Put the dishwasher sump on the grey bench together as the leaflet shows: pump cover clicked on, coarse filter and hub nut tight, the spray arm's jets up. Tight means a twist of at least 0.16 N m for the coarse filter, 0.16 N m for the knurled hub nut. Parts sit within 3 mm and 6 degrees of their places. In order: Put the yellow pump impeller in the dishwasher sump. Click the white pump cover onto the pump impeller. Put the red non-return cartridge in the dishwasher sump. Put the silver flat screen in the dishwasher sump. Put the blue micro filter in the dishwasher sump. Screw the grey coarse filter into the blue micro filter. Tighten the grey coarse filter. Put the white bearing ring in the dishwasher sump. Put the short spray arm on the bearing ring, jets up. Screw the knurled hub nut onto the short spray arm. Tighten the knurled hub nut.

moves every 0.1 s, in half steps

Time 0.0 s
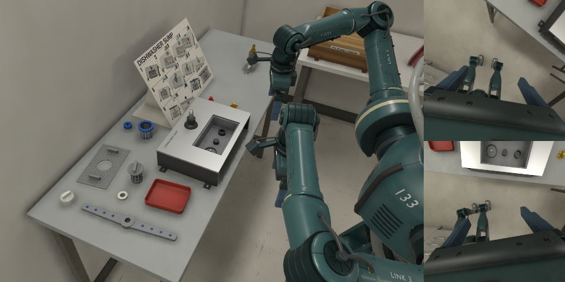C545 R554660450499600500508500600110e622604483 L549668379500600499507501600110e546621304

hold
hold
R502500505500502500500
R504500511500504500500
R507500518499506502500
R508502526499508502500e523510508
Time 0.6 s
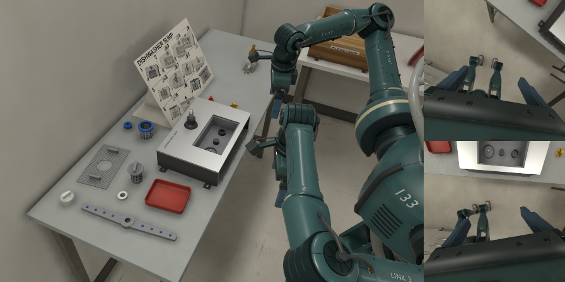C545 R555660453498600500511500599110e624605484 L549668379500600499507501600110e546621304

R512504532499510502500e529512508
R515506535498512504500e532518512
R519508537497514503500e534526517
R520512539497514503500e534532517
R521516537495514502500e534538517
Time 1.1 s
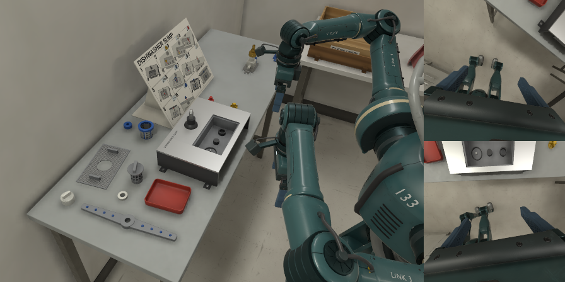C545 R560662462495600497522504597110e632611487 L549668379500600499507501600110e546621304

R520520535495514502500
R519526530493514501500
R519532526494510499500e522554519
R516534518492508499500e514556517
R511536509492506499500e508558517
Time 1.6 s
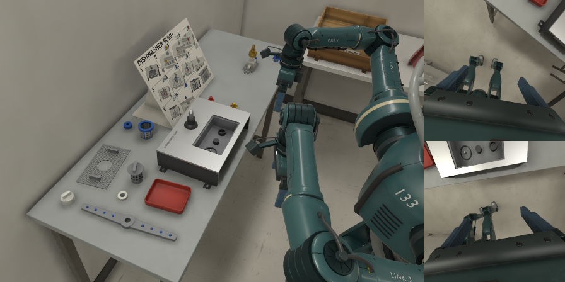C545 R565670469494599490532511594110e639624492 L549668379500600499507501600110e546621304

R505538502492504499500e498558514
R499540493492500499500e492558514
R495538487495496498500e484558512
R491534481496494498500e475554511
R486532477498492499500e468546508
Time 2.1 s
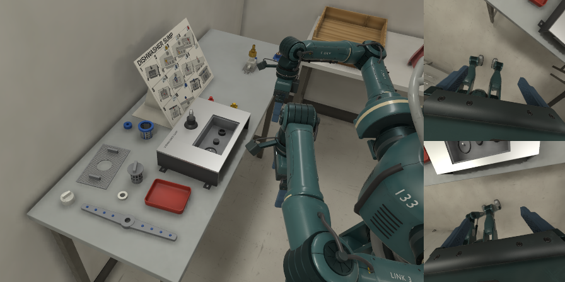C545 R564680466496599485530516594110e637639495 L549668379500600499507501600110e546621304

R482528472501490498500e463538506
R482524470501488498500
R481518470503488499500
R480512471507486499500e454522500 Le501500498
R479508473509486500500e454512500
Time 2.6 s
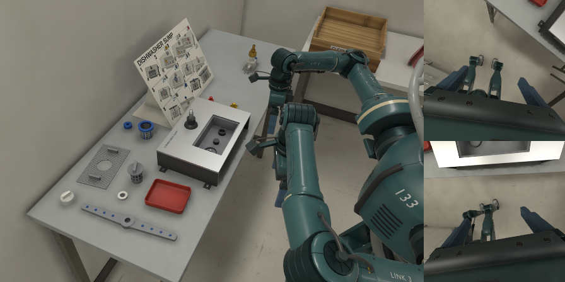C545 R559685459499599487521513597110e627648496 L549668379500600499507501600110e546621304

R478506475511486500500e455502498 Le500500500
R480504476511488500500e457502499
R486500483511490500500e466498498
R489500486508492501500e471494496
R490500489508492501500e477492497 Le501498498
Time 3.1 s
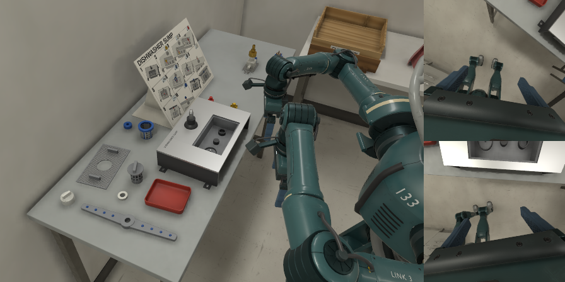C545 R554685454499600496511504599110e616648496 L549668379500600499507501600110e546621304

R491498492508494501500e481496494
R492496494506496501500e485496495
R495498496e491496496
R498500499502498501500e497496497
hold
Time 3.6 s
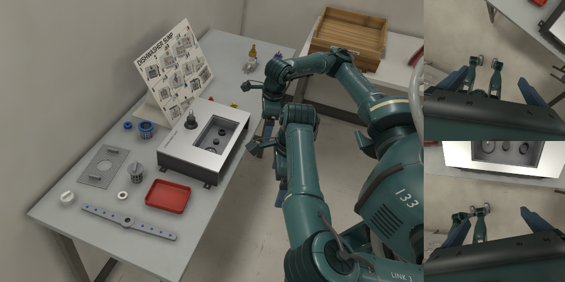C545 R553685453499600500508500600110e613646495 L549668379500600499507501600110e546621304

R500500500500500500500
hold
hold
B502499498
B508497493
B518493484
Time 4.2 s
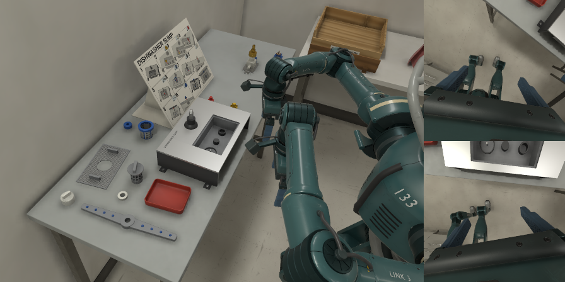C545 R553685454499600500509500600110e613646496 L548668380500600500508500600110e544621305

B529488475
B539484466
B546480459
B553477452
B558474448
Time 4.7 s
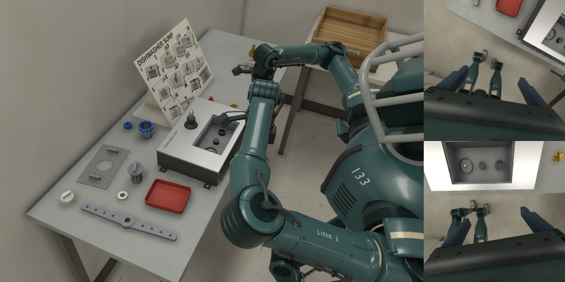C545 R546685471499600500519500598110e611646508 L534668398500600500519500598110e519621328

B561473445
B563472443
B564471442
B562472444
B558474447
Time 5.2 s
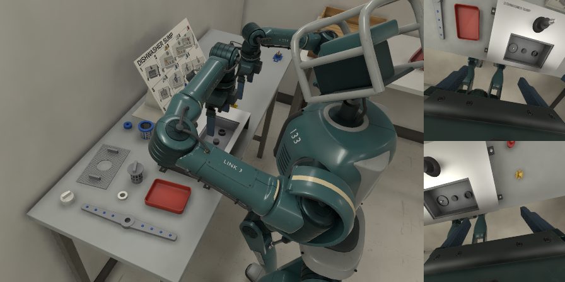C545 R540685510499600500541500591110e611646529 L512668441500600499540501592110e484621372

B553477452
B547480458
B539483465
B530487472
B520491481
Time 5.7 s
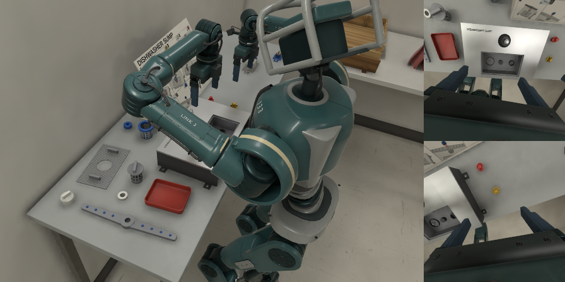C545 R541685535499600500554500584110e614646544 L503668471500600499553501585110e465621406

B510496491
hold
hold
hold
hold
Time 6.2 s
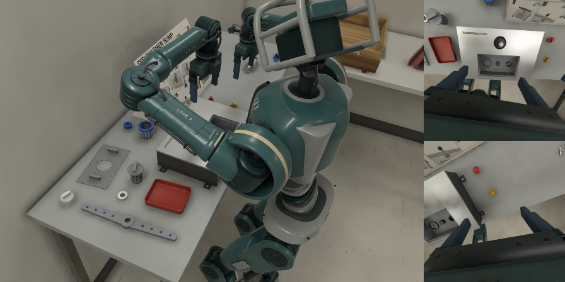C545 R541685537499600501555500584110e614646545 L502668474500600499554501584110e464621410

R495526502500502500460
R492554503500504500460
R487580505498506499460
R486592507498506499460
R484598506500506500460
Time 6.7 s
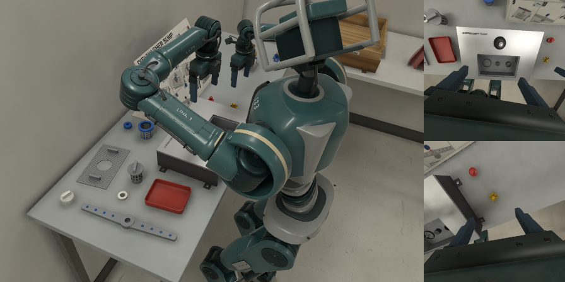C545 R539700538500600500558500581083e613650545 L502668474500600499554501584110e464621410

R484596506500506500460
R487584505500506500460
R489568504499504502466
R492550503
R497534501
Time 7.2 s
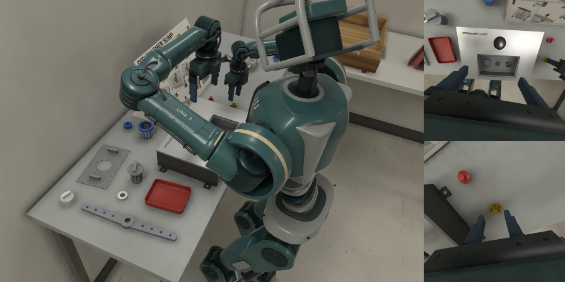C545 R536720540500600500561500579038e610655546 L502668474500600499554501584110e464621410

R500518500
hold
hold
hold
hold
R502512501
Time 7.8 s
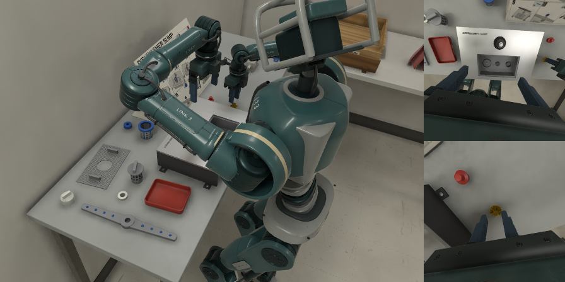C545 R536722540500600500561500579031e610655546 L502668474500600499554501584110e464621410

R506524501
R506530501
R504526502
R500516500
hold
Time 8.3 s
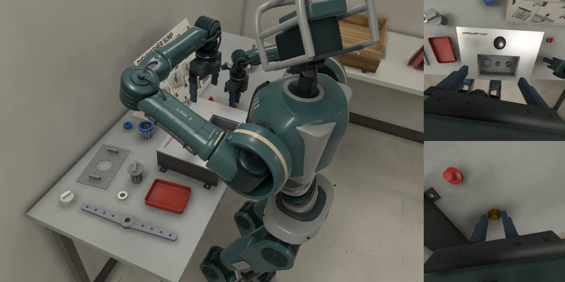C545 R537728540500600500561500579031e610657546 L502668474500600499554501584110e464621410

hold
R500500500500502500469
hold
hold
hold
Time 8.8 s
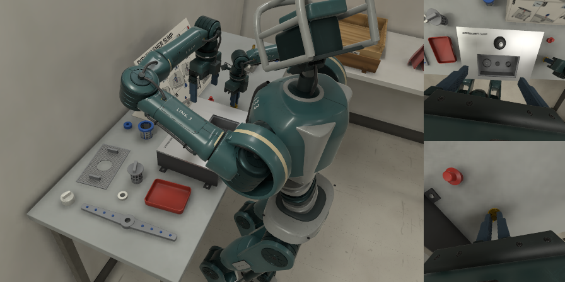C545 R537728540500600500562500579012e610657546 L502668474500600499554501584110e464621410

hold
hold
R500496500
R500484500
R500470500
R500466500
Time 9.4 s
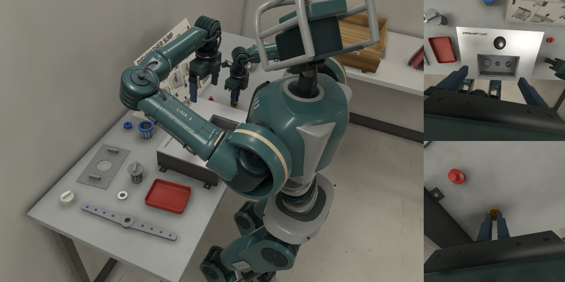C545 R537724540500600500562500579012e610656546 L502668474500600499554501584110e464621410

R500470500
R502484501
hold
R500500500
hold
R500494500 L496502498500498500460
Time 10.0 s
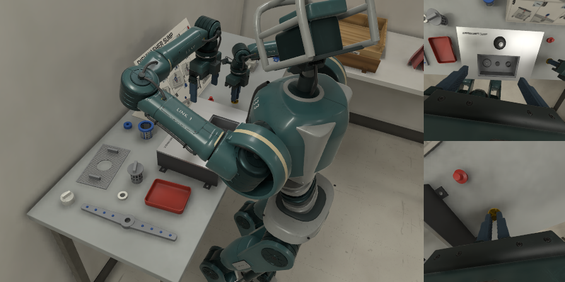C545 R537721540500600500562500579012e611655546 L502668474500600499554501584110e464621410

R499468497 L478510486500490500460
R496438489e495480502 L455520469500482500460
R485418459501498498500 L428532451500470500460
R476418424 L406540439500462500460
R468448394501500498500 L395546435500458500460
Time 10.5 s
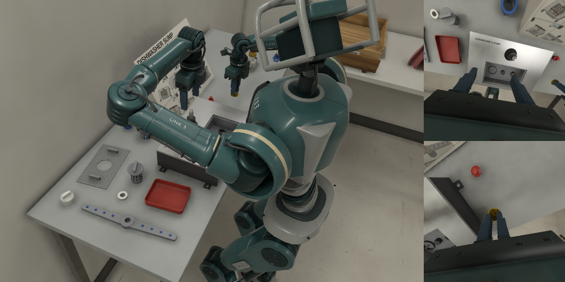C545 R534706532500600500561500579012e607652547 L488674465500600499536501593069e457625397

R462478378 L394546432500456500460
R458498370 L394548432500454500467e481526404
R457502368 L394546432500454500500
R457504368e371510490 L396546433500454500500
R459504369 L395546435500454500500
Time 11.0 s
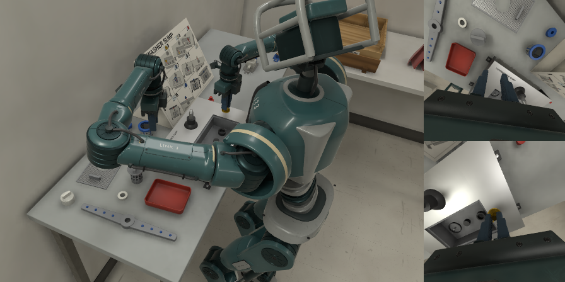C545 R523704498500600500561500579012e579654548 L460687447501600500496500600027e452633372

R458504370 L394546434499456502500
R458504372 L394546434499458502500
R462504378 L394546432500458500500e507518449
R467504392 L394546432500458500500
R477512427 L394544434501458503500
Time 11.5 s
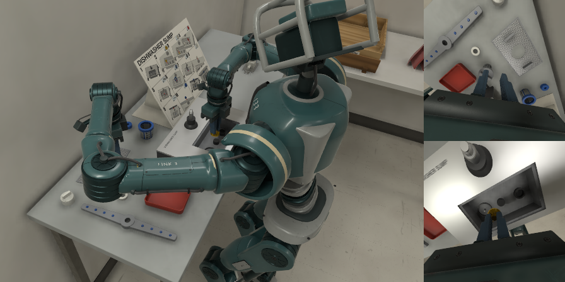C545 R512705466501600501562499579012e545657533 L433699430501600500458501591027e453640357

R487518459 L394546434501456503500
R494514484 L394546434500456500500
L395546435500456500500
L406542439499460502500
L421538450499468502500
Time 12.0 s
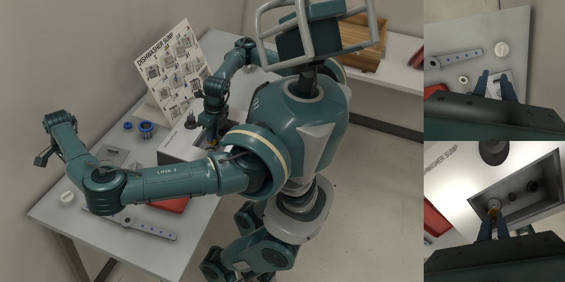C545 R510707461500600500562500579012e540659529 L406711412501600500427501568027e453646355

L449534471499480502500
L474530489502490501500
L492518499
hold
hold
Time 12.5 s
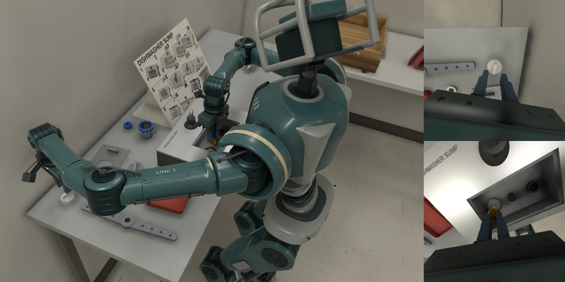C545 R510707461500600500562500579012e540659529 L398717408501600500420500560027e452649357

hold
hold
hold
R497514501
R495530502
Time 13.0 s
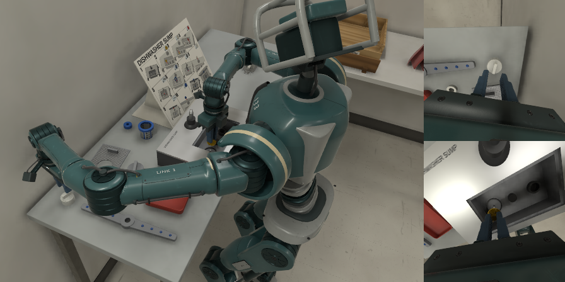C545 R510709461500600500561500579012e541659529 L399717408500600500420500560027e452649357

R497542503
R500542500
R501536498
R498524499
R500512500
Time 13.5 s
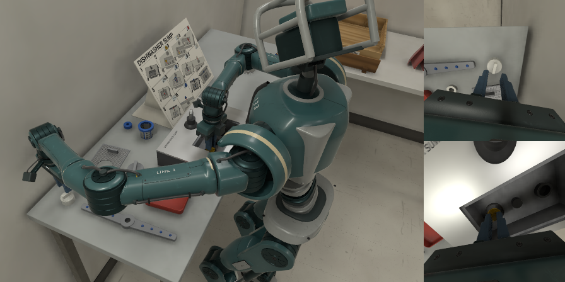C545 R510718461500600500561500579012e542664529 L399717408500600500420500560027e452649357

R500504500
hold
R500500500
hold
R500506500
R500512500
R500514500
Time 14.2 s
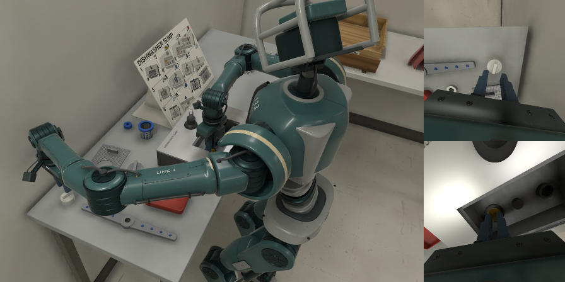C545 R510720461500600500561500579012e542665529 L399717408500600500420500560027e452649357

R500514500
hold
hold
hold
R500502500500500500510
hold
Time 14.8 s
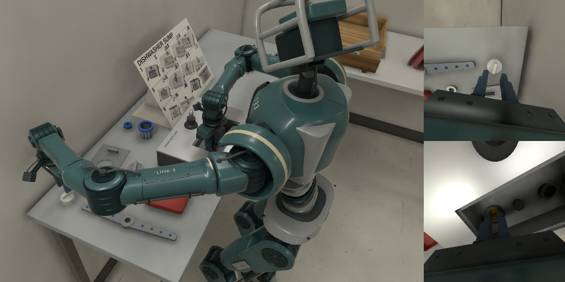C545 R510721461500600500561500579018e542666529 L399717408500600500420500560027e452649357

hold
hold
R500490500 L499508497
R500472500 L498522495498500499500
R500456500 L496532494
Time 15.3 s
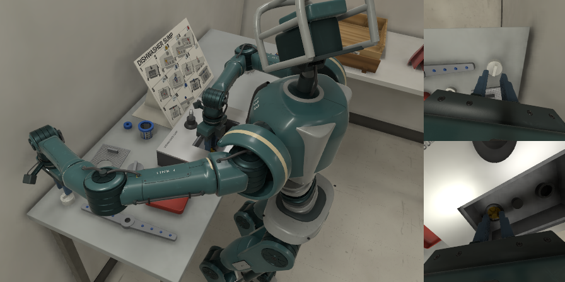C545 R510718461500600500561500579022e542665529 L398720407501600500420501560027e452650357

R499448502 L497532497
R500450500 L499528497
R500456500 L500524500
R500470500 L500518500
R499486502
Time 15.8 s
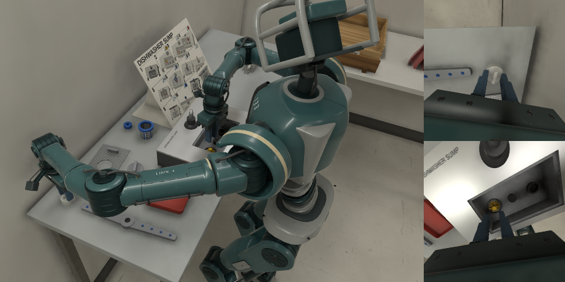C545 R510707461500600500562500579022e541659529 L398726407501600499420501561027e452653359

hold
hold
L500500500500500500473
hold
hold
hold
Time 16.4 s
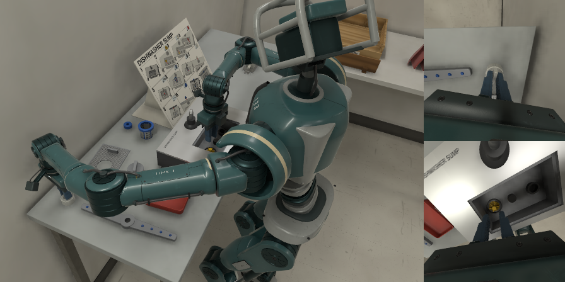C545 R510707461500600500562500579022e541658529 L398726407501600499420501560010e452653359

hold
hold
L500492500
L500476500
L500466500e499476497
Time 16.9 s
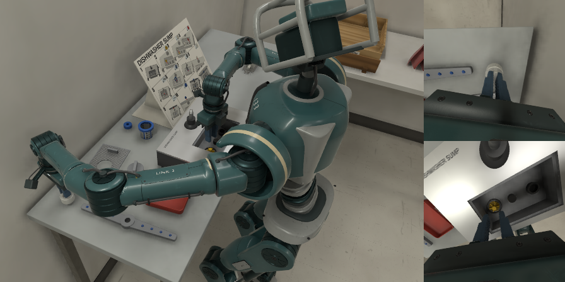C545 R510707461500600500562500579022e541658529 L398724407501600499420501560007e452652358

L500468500e502478495
L500476500
hold
hold
hold
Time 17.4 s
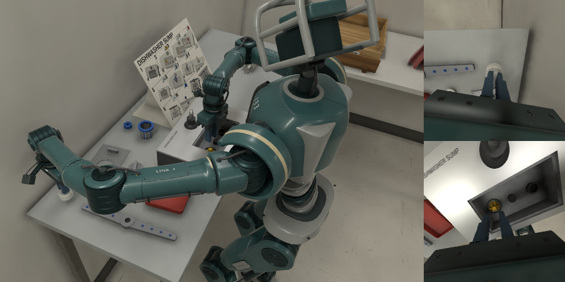C545 R510707461500600500562500579022e541658529 L398719407501600499420501560007e452649358

R501500529500500500510 L505470502
R499500563 L516442507
R500500600 L549432523499496502500
R500500620 L583444541500494500500
R501502632 L605464550500494500500
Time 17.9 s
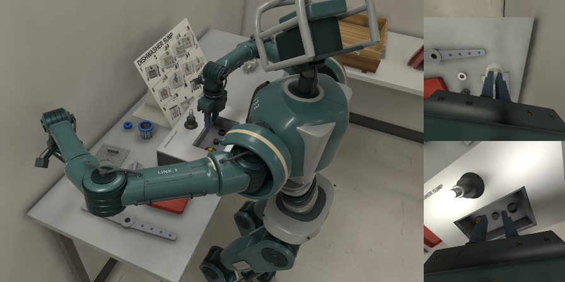C545 R510707480500600500562500579032e555657540 L407707412500600500419500559007e454644353

R501502633 L614482554499492497500
R500500635 L619492557499492497500
R498500634 L619492557501492498500
R498500634 L619494557501492498500e495490517
R498502634 L619494558501492498500e491484535
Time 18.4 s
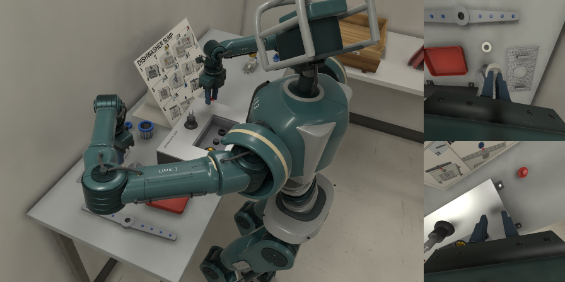C545 R510707515500600499562500579032e578655547 L438703426500600499415500553007e454642353

R498504630 L619494558501494498500
R499506617 L619494557499494497500
R499514587 L619492557501492498500
R498524554 L618492556500492500500
R499530528502500501500 L618492556500492500500
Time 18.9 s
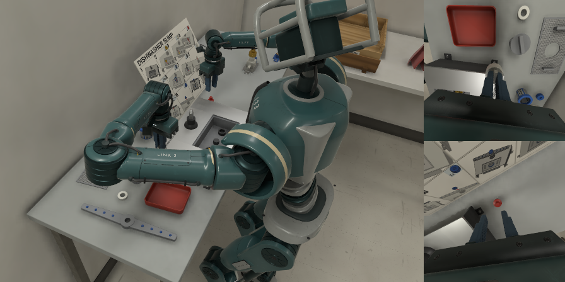C545 R511711542500600500562500579032e585655548 L472701442499600499412500547007e451639368

R498532514 L616492555501492498500e501486598
R499534506 L616492555501494498500e507484604
R499530502 L615492557501494498500e517486612
R500520500 L611494555501492498500e525486612
L599496548501492498500
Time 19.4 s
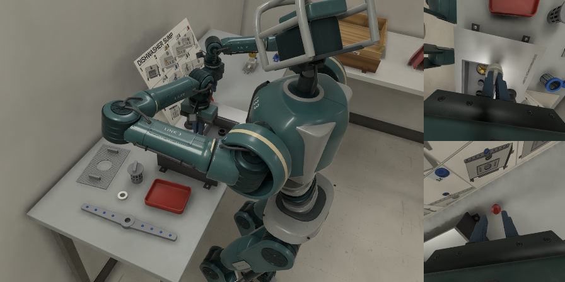C545 R511717544500600500562500579032e585657548 L499699455500600499409500542007e454635396

L572506534
L545518522
L521528511500498500500
L507528505
L502518501
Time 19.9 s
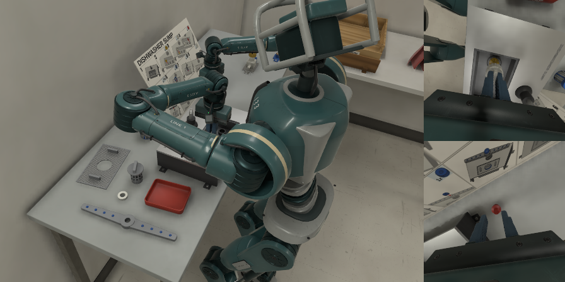C545 R511718544500600500562500579032e585658548 L510705461500600499408500539007e458637408

hold
hold
L501512498
L499524497
L501536498
L501542498
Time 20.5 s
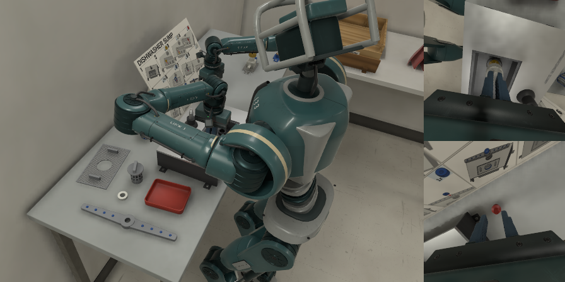C545 R511718544500600500562500579032e585657548 L510709460500600499408500539007e458639409

L500538500
L500530500
L500522500
L501520498
L500512500
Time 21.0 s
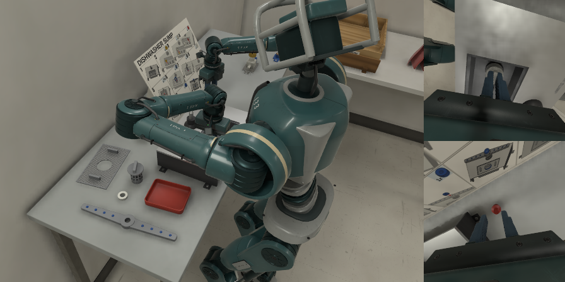C545 R511718544500600500562500579032e585657548 L510717460500600499408500539007e458644410

hold
hold
hold
L500504500
L500510500
L500514500
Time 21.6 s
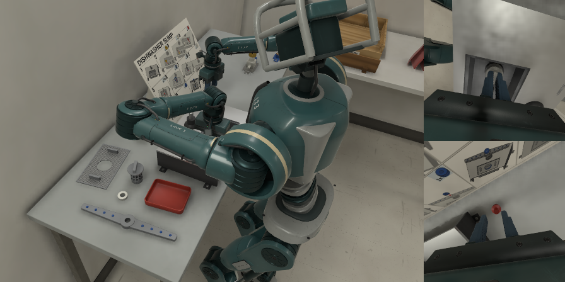C545 R511717544500600500562500579032e585657548 L510718460500600500408500539007e458644410

L500518500
hold
hold
L500510500
L500504500
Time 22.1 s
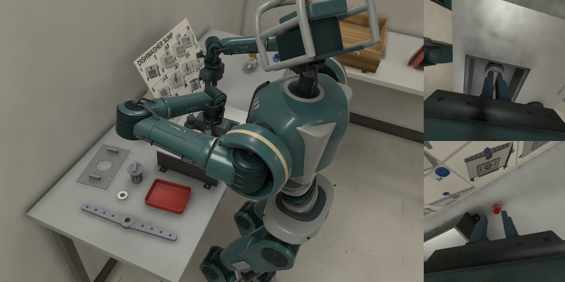C545 R511718544500600500562500579032e585658548 L510718460500600500408500539007e458645410

L500498500
L500494500
L500492500
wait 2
L500492500500500500511
hold
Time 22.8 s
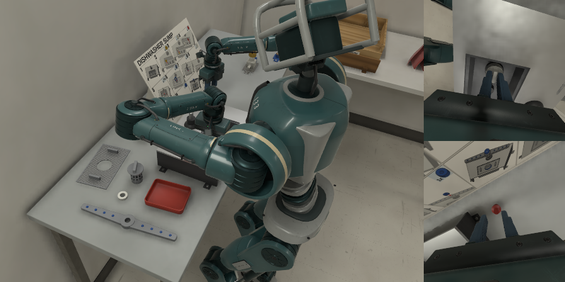C545 R511717544500600500562500579032e585657548 L510717460500600500408500539017e458644409

hold
L500502500498500499500
R501510503 L500490500
R505528504 L501466498
R507540505 L498450499
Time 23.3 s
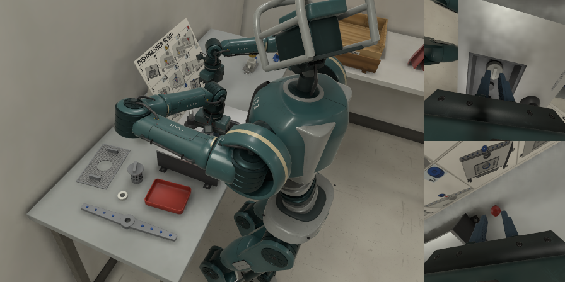C545 R511720544500600500562500579032e586658548 L510714460500600500408500539018e458643409

R505540504 L498448499
R501528503 L500462500
L500482500
R500504500 L500496500
hold
R500500500500500500468
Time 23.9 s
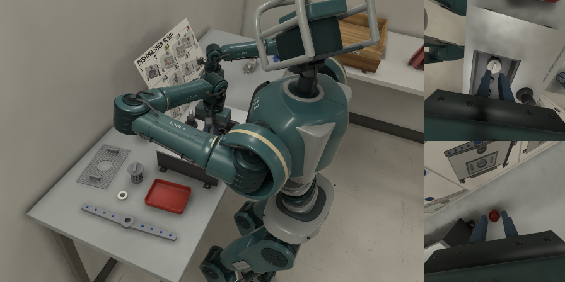C545 R511726545500600500561500579032e586660548 L510706460500600499408500539018e458638408

hold
hold
hold
hold
hold
R500492500
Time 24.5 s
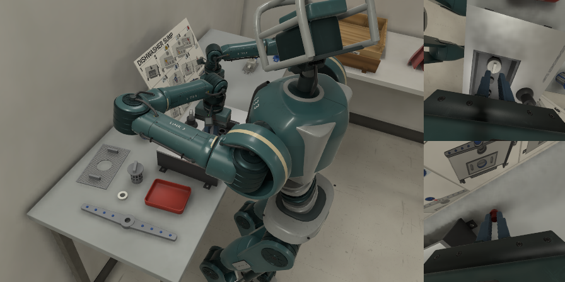C545 R511726545500600500561500579012e586660548 L510706460500600499408500539018e458638408

R500478500
R500468500
R501466498
R500476500
R500488500
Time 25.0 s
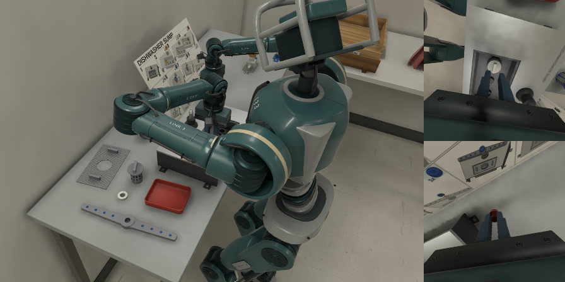C545 R511719545500600500562500579012e586658548 L510706460500600499408500539018e458638408

R500498500e497492501
hold
hold
hold
R501468498 L473502501500512500508
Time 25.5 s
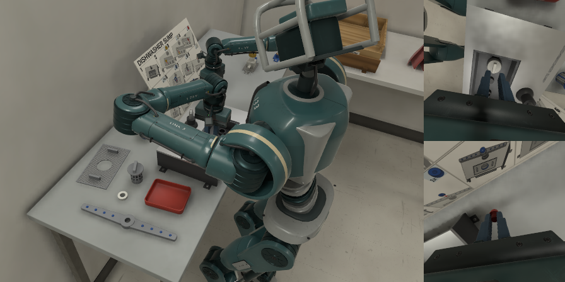C545 R511719545500600500562500579012e586657548 L510706460500600499408500539018e458638408

R501434492 L441504500500528500500
R505414467 L408506501500544500500
R510422441 L388506501500554500500e479502438
R515448415 L375506502500562500500
R519478397 L372506503501566503500
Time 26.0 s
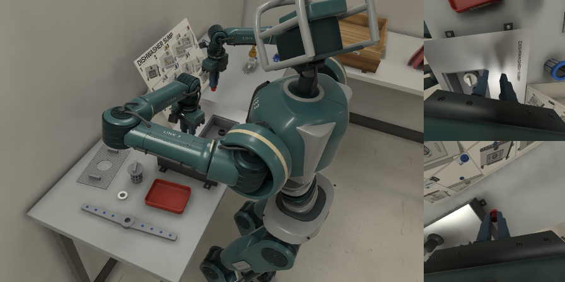C545 R513702533499600501562500579012e587652549 L486707461501600499430501572026e453640395

R521498387 L372508503501566503500
R521504387 L372508503500562500500
R521504387 L372508503500558500500
R522506385 L372508503500554500500
R522506390 L372508503501556503500
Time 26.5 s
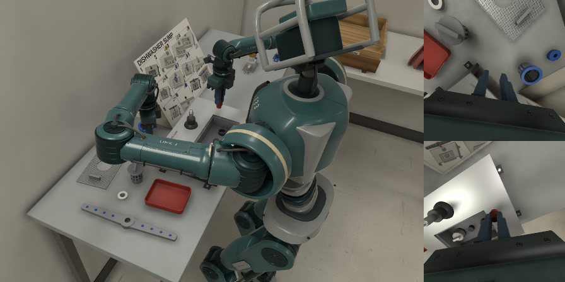C545 R518702504499600501562500579012e579653548 L453710462501600499477501597026e451644388

R519506401e437502484 L374508504501558503500
R513512429 L383510503502558501500
R507518459 L400516504500552500500
R503516484498502499500 L431522503499536502500
L461526505501522503500
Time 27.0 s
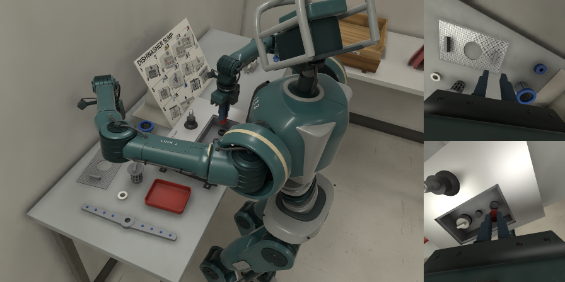C545 R521705488500600500562500578012e569655545 L425713462501600499521501598026e452648393

L480530502
L488530503
L494532504
R500500500 L499530502
L500518500
